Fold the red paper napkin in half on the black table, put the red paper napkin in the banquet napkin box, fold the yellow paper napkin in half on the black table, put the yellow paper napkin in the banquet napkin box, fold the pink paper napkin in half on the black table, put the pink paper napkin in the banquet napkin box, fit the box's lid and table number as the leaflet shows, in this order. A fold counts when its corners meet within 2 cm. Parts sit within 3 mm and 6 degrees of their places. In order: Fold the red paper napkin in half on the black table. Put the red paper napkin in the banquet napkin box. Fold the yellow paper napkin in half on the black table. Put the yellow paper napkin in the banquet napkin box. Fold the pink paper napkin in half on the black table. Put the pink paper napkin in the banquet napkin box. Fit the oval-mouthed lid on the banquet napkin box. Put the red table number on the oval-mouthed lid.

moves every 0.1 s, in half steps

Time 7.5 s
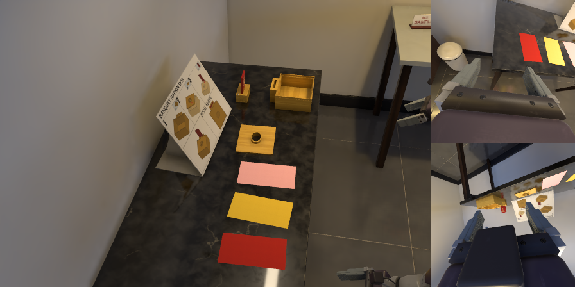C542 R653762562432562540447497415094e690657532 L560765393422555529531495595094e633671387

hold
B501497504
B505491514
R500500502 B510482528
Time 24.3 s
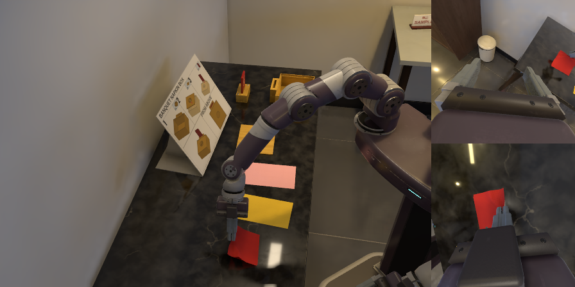C542 R496792461493589455401499513002e547692503 L571765379419556483476495597094e636671412

R514400534500520498500
R523412557500526498500
R532438581500530498500
R538466600500530498500
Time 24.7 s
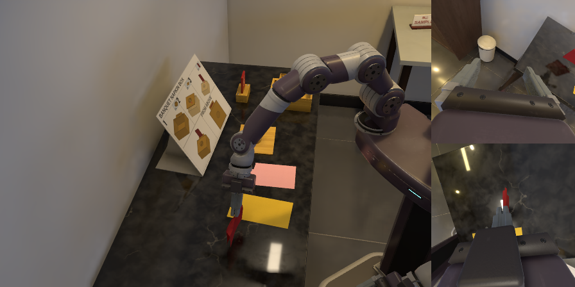C542 R501775472486589456405499530002e556673510 L571765379419556483476495597094e636671412

R541488608500530498500
R545498610502530498500
R545500610502532498500
R545500610500532498500
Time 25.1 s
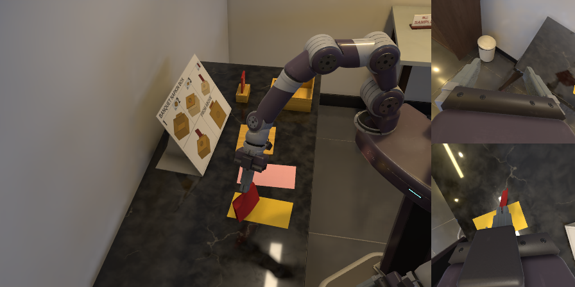C542 R509773494477589460413500550002e565666521 L571765379419556483476495597094e636671412

R544500612500530498500
R546500613502530498500
R546500613502532498500
R545500610502532498500
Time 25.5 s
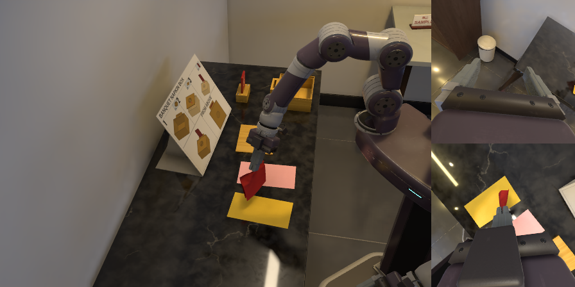C542 R518773517469589466427500568002e575663531 L571765379419556483476495597094e636671412

R545500610502530498500e535490543
R544500612502530498500e531490542
R546500613502532498500e531494542
R546500613502532498500e525490543 Le502500500
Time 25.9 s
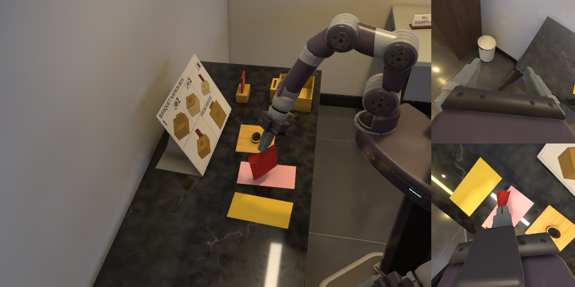C542 R528772539462589474443500582002e582662539 L571765379419555483476495597094e636671412

R546500613502532498500
R547500611500532498500
R547500611500532498500
R546498613502532498500
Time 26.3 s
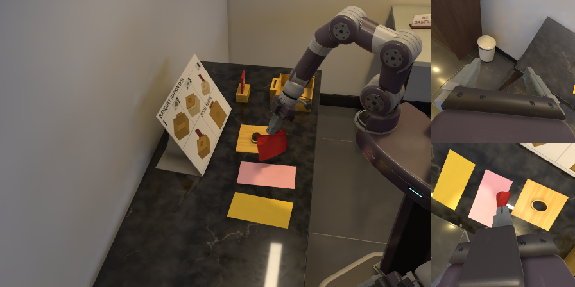C542 R537772561458589482463501593002e588661549 L571765379419555483476495597094e636671412

R546498613502532500500
R546498613502532500500
R547500611502532498500
R547500611502532498500
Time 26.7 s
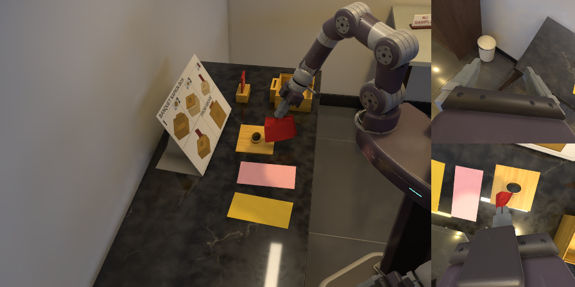C542 R546772584455589492484501599002e593662558 L571765379419555483476495597094e636671412

R546498613502532498500
R548498613502532498500
R548498611500532500500
R547498609500530500500
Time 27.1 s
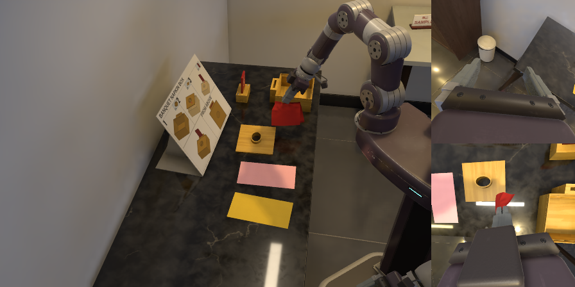C542 R556772607454589502506501600002e597664568 L571765379419555483476495597094e636671412

R543496604502530498500
R536498583502524498500
R527498560502518500500
R514498532
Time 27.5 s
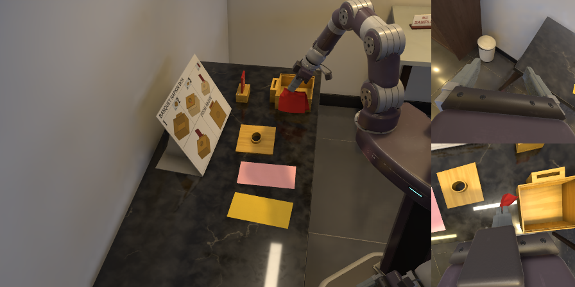C542 R564772624456589509522501597002e600667576 L571765379419555483476495597094e636671412

hold
R502498500
hold
R502498498500502500500
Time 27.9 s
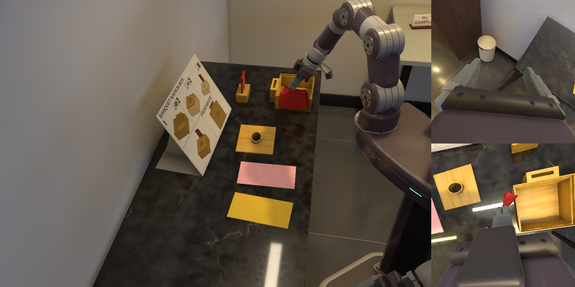C542 R564772626456589511524500597002e601667576 L571765379419555483476495597094e636671412

hold
hold
hold
hold
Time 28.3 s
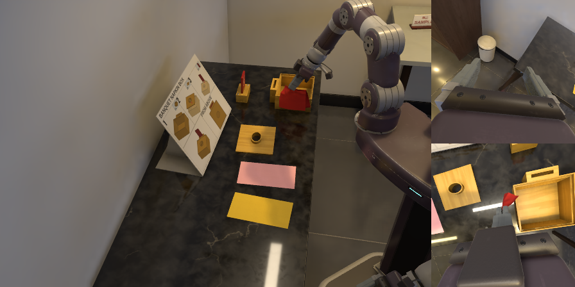C542 R564772626456589511524500597002e601667576 L571765379419555482476495597094e636671412

R500498498
R499498496
hold
hold
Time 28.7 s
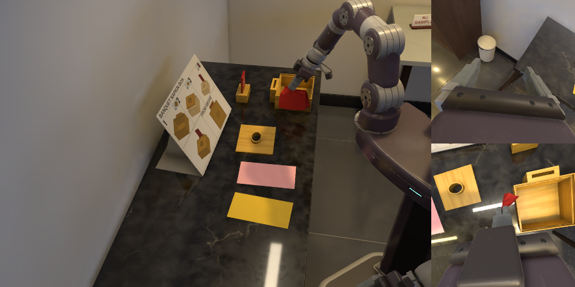C542 R564772625456589511524500597002e601667576 L571765379419555482476495597094e636671412

hold
hold
R508506519
R515514542500498500500
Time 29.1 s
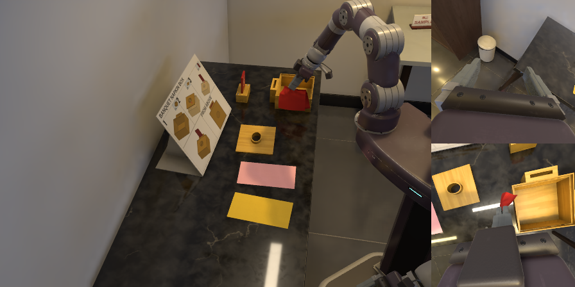C542 R565773628456589511524500597002e601668577 L571765379419555483476495597094e636671412

R518520563
R521526575502498500500
R521532575
R519534571
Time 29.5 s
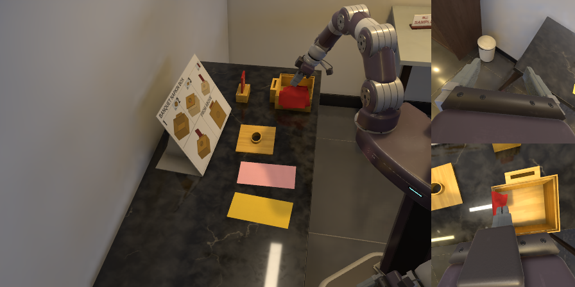C542 R569779643456589510523501597002e603677587 L571765379419555483476495597094e636671412

R518536565502500500500
R515540560
R513542554
R512544550
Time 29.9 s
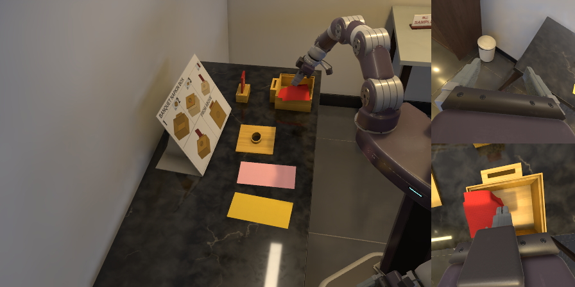C542 R572788655456589509522501598002e604691595 L571765379419555483476495597094e636671412

R510542546
R509540539
R508536533
R505530527502500500523
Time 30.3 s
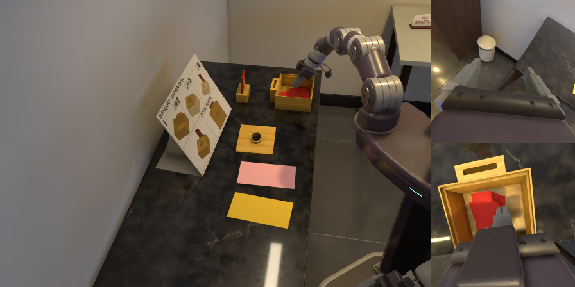C542 R574797663456589509522501598002e605705600 L571765379419555483476495597094e636671412

R502516516
R501504504
R500498500
hold
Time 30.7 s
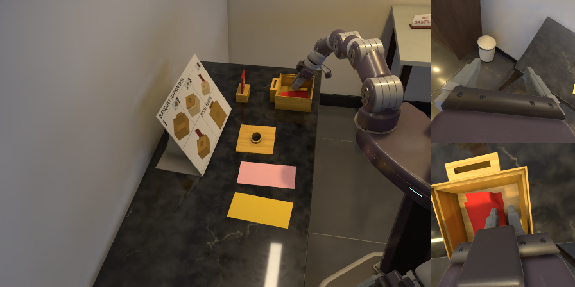C542 R574799665456589510522500598025e606709601 L571765379419555482476495597094e636671412

hold
hold
R483496492499500494516
R466492486498500488500
R454490480498500486500
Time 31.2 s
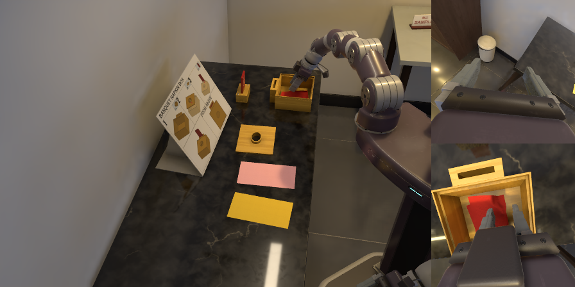C542 R571798664460591509522500598041e602708601 L571765379419555482476495597094e636671412

R452494480498500484500
R458502481496500485500
R470510486497500490500
R485518492499500494500
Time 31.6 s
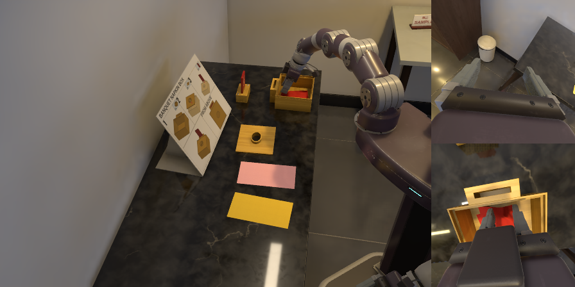C542 R563799660469595507522500597041e595707600 L571765379419556483476495597094e636671412

R495522495
R500516498
hold
hold
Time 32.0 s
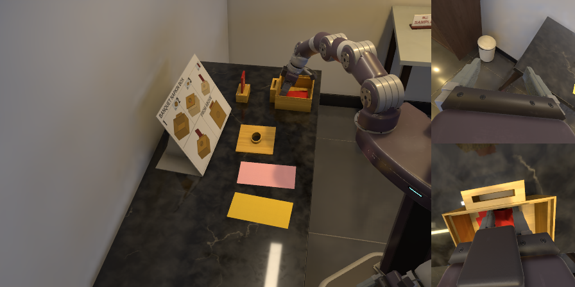C542 R562802660470595507522500597041e594710600 L571765379419555482476495597094e636671412

hold
R500500498
R500504498
R500506498
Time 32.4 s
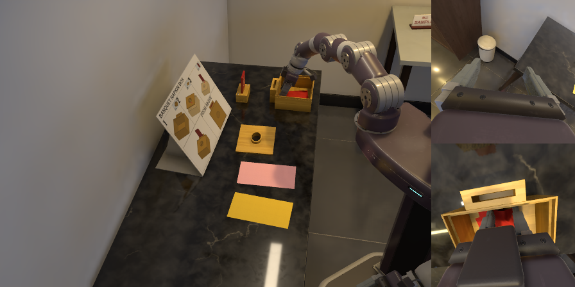C542 R562803660470595507522500597041e594711600 L571765379419555482476495597094e636671412

R500506498
R500504498
R500504498
R502504498
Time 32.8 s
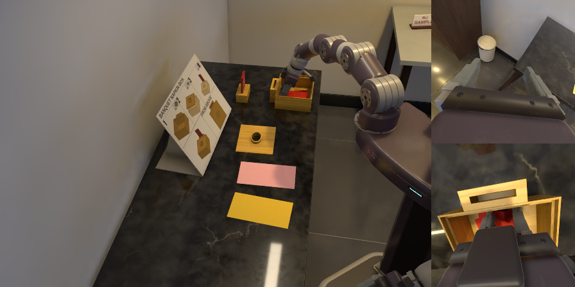C542 R562805660470595507522500598041e594712600 L571765379419555482476495597094e636671412

R502506498
R500504500
R500498498500500500497
R500498498500500500496
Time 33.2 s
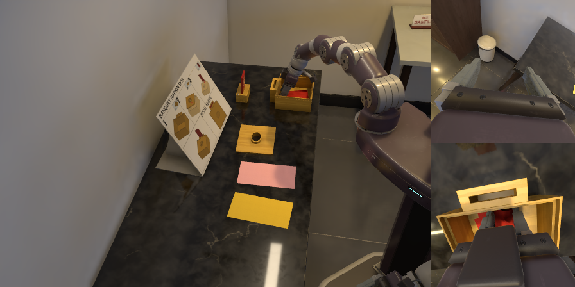C542 R562805660470595507522500597037e594713600 L571765379419555482476495597094e636671412

R500498500500500500490
R500498500500500500505
R502498498502500500510
hold
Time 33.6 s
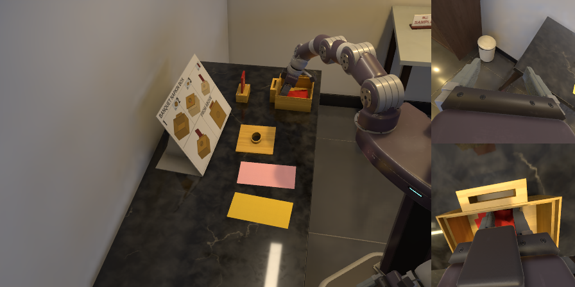C542 R562805660470595507522500598041e594713600 L571765379419555482476495597094e636671412

R500498498500500500500
R500498498
hold
hold
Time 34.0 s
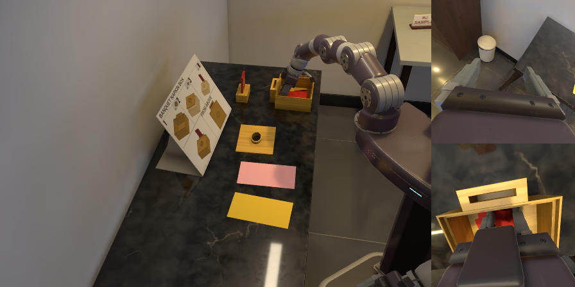C542 R562805660470595507522500597041e594712600 L571765379419555482476495597094e636671412

R500500500
R500502498500500500503
R501502496500494500500
R503502492500488500504
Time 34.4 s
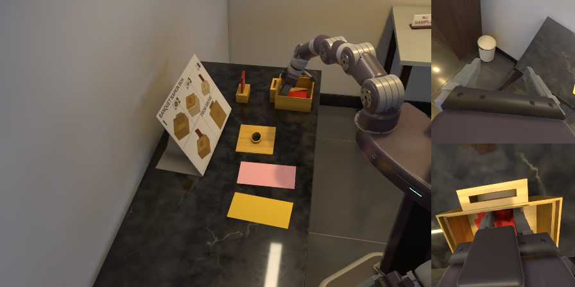C542 R562805660470595506520500598048e594713600 L571765379419555483476495597094e636671412

R503502490500486500500
R503502490500486500504
R505502491500486500500
R505502489500486500503
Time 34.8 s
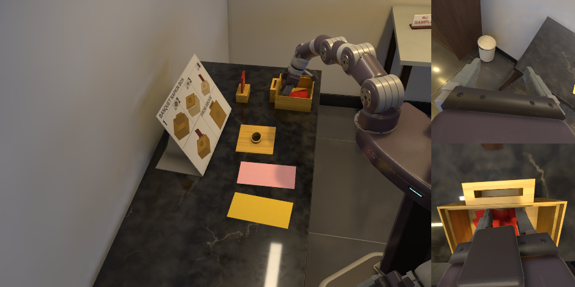C542 R562805659469595503510500600054e594714600 L571765379419555482476495597094e636671412

R505502489500486500500
R505502491500486498500
hold
hold
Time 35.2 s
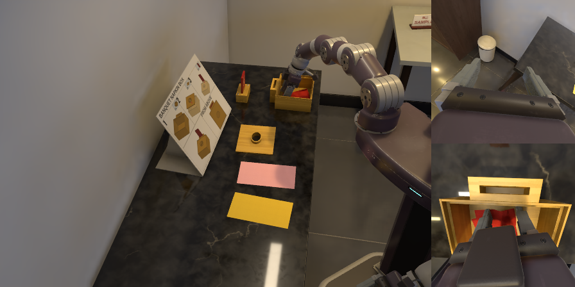C542 R563805658469595501502500600054e595714600 L571765379419555482476495597094e636671412

hold
R502500496
R502494496
R502484496
R500470498
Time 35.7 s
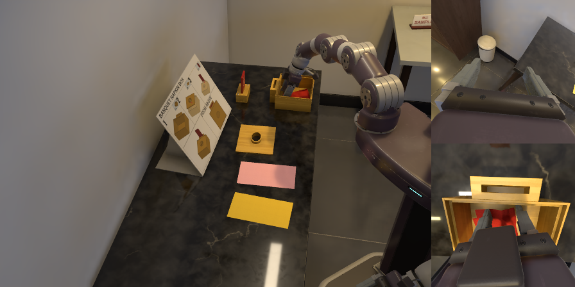C542 R563803657469595501502500600054e595712600 L571765379419555482476495597094e636671412

R500462498
R500464498
R500470498
R500482498
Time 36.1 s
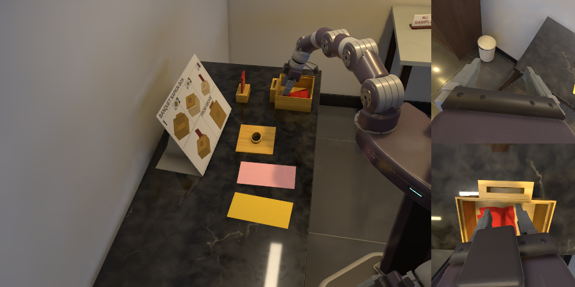C542 R563797658469595501502500600054e595706600 L571765379419555482476495597094e636671412

hold
hold
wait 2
R501502494501496494488
R500508488500494486500
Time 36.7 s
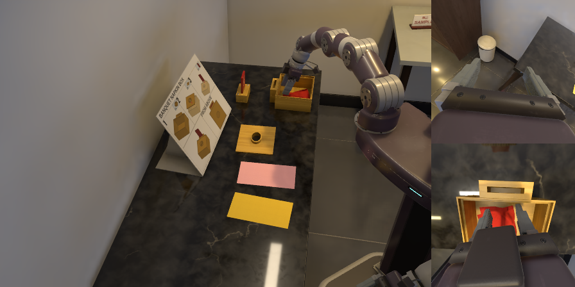C542 R563797657471596501501500600042e594705599 L571765379419555482476495597094e636671412

R500512486500494482500
R498516486500494482500
R499524490500496488500
R501528494e491524505
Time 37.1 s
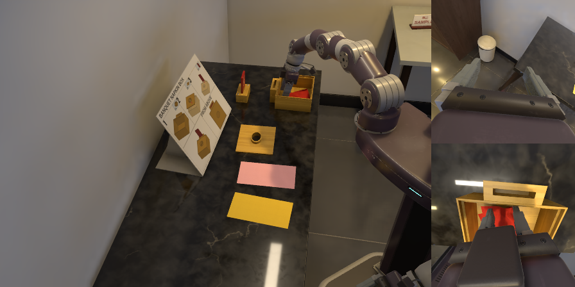C542 R563801655482598499497501600042e590708599 L571765379419556483476495597094e636671412

R502518498e497514506
hold
hold
hold
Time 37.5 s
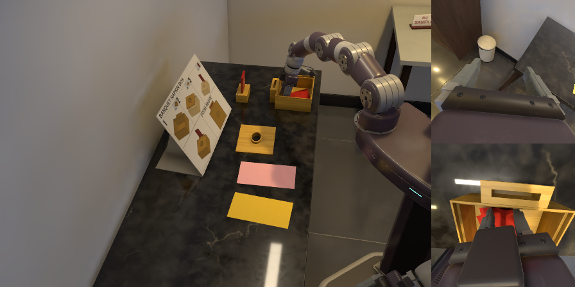C542 R563803655482598499497501600042e590709599 L571765379419555482476495597094e636671412

hold
R500498498
R500502498
R500504498
R500506498
